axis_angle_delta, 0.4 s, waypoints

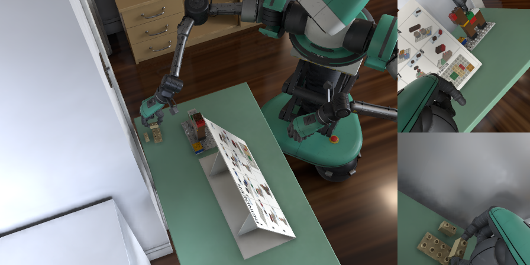R 636 -483 55, 0 0 -100, 67 -74 0, 14, tips 16 28 124, 15 67 125, 7 45 62, -10 42 56, -22 42 51. L 486 56 123, 0 -4 -100, -52 85 -3, 30, tips 15 -16 124, 15 -77 125, 7 -44 74, -10 -40 66, -22 -39 59. Base. Camera 1369 249 1546, -44 -31 -84, -47 88 -8

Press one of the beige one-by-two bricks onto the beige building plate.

right position: -0.2 0.2 -2.3; rotation: 0.64 0.65 -0.42 0.1; gripper: 0.0; thumb: 0.4 3.8 -1.8; index: 0.7 -3.8 -1.9; middle: 0.0 -0.1 0.1; ring: 0.0 -0.1 0.1; little: 0.0 0.0 0.0
left position: 0.0 0.0 -0.1; rotation: -0.44 0.89 -0.10 0.7; gripper: 2.9; thumb: 0.0 0.0 0.0; index: 0.0 -0.1 0.0; middle: 0.0 0.0 0.0; ring: 0.0 0.0 -0.1; little: 0.0 0.0 0.0
base: 0.1 0.0 0.0
